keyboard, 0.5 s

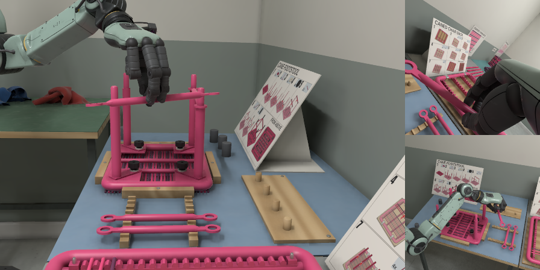R -93 132 758, 19 94 -29, 49 -35 -80, 9, tips 20 42 148, 30 71 149, 8 70 149, -13 51 68. Base. Camera 372, 1 27 96, 100 -3 0

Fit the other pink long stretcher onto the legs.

> r44 x9
